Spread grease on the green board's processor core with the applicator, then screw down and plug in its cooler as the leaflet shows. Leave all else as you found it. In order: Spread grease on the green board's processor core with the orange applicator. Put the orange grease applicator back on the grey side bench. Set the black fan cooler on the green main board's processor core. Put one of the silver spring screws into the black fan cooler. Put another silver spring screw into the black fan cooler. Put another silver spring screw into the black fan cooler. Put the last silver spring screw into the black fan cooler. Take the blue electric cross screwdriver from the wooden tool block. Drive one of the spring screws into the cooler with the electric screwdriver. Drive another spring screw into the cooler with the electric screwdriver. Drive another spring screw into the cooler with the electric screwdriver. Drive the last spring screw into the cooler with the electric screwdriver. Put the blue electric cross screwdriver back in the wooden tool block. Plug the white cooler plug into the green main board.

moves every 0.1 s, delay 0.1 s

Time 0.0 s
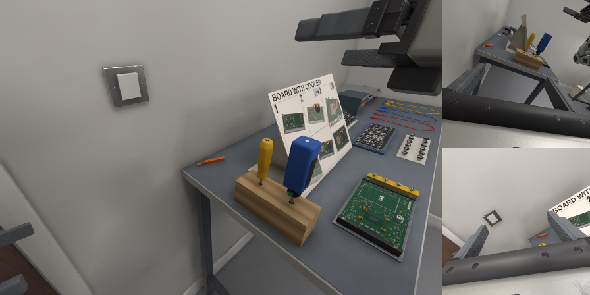C530 R532502322445507583581528551110e612550273 L431563289576507564564482426110e420602204 E498530

hold
R500498500 L500498500
R500493500e500493500 L500493500e500493500
R500486500e500485499 L500486500e501485500
R500479500e500479500 L500479500e500479500
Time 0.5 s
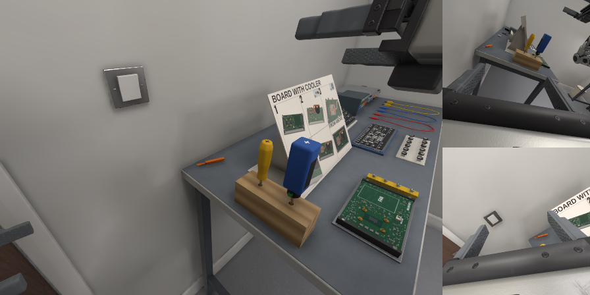C530 R532501322445507583581528551110e612549273 L431562289576507564564482426110e420602205 E498530

R500474500e499476503 L500475500e497478501
R500475500e499476503 L500474500e497478501
R500476500e499477502 L500476500e498478501
R500478500e500478500 L500478500e500479500
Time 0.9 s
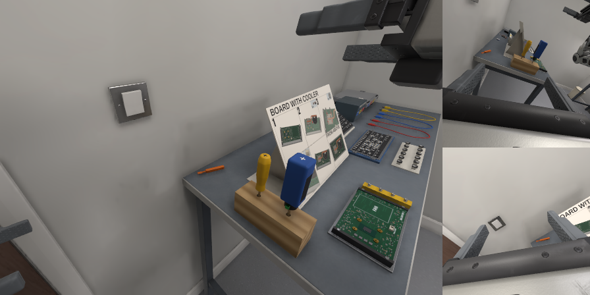C530 R532500322445507583581528551110e612548274 L431561289576507564564482426110e419602205 E498530

R500479500e500479500 L500479500e501479500
R500480500e500480499 L500480500e501479500
R500479500e500479500 L500480500e500479500
R500479500e500479500 L500480500e500479500
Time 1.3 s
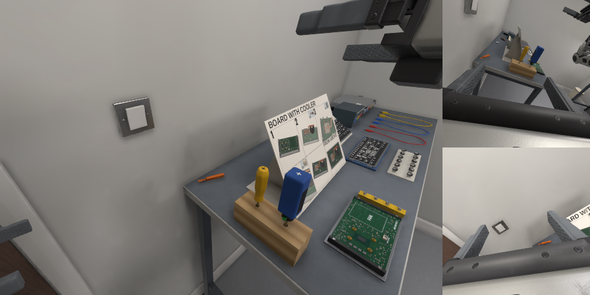C530 R532500322445507583581528551110e612548274 L431561289576507564564482426110e419602205 E498530

R500480500e500480499 L500480500e501479499
R500480500e500480499 L500479500e501479500
R500481500e501481498 L500481500e502479499
R500486500e502484496 L500487500e505481498
